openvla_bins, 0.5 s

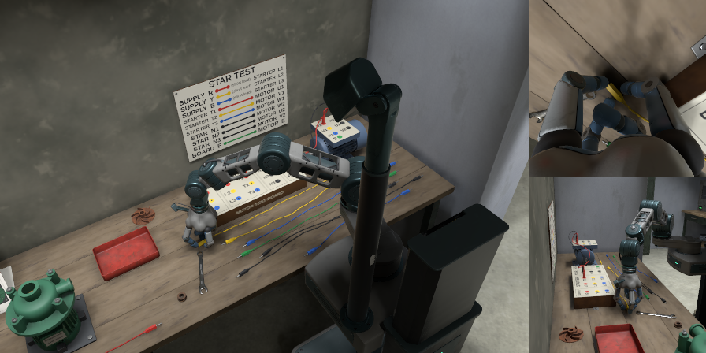R -213 225 1604, 0 76 65, 88 -31 36, 0, tips 0 -35 158, 20 0 157, 0 -23 98, -20 0 157. Base. Camera 2006, -7 -74 -67

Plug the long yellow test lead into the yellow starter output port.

129 131 130 128 128 128 0 128 127 128 128 128 128 128 128 128 128 128 128 128 128 128
